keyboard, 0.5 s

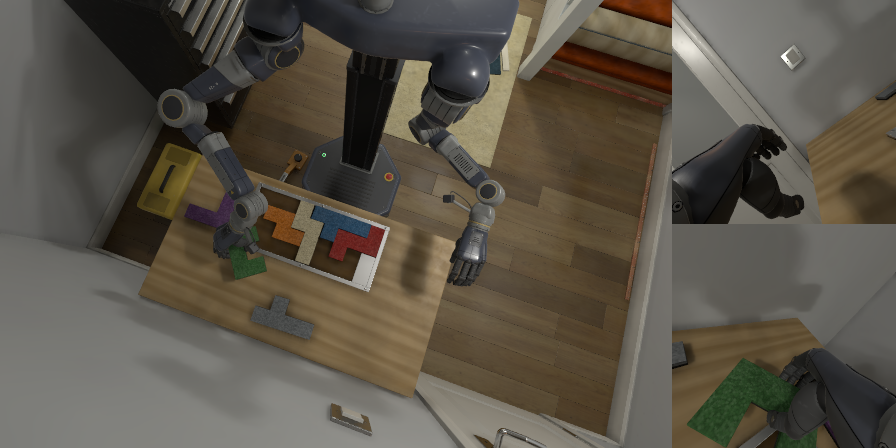R -309 1065 126, 7 97 -23, -95 -1 -31, 42, tips 16 16 124, 20 74 125, 4 74 125, -12 73 121, -28 87 110. L 342 985 66, -18 80 -57, 28 60 75, 68, tips 15 -6 124, 21 -88 126, 4 -88 125, -13 -89 121, -28 -91 108. Base. Camera 1956, 0 98 20, 100 -1 0

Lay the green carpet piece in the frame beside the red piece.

R> d110 s16 q20 x14
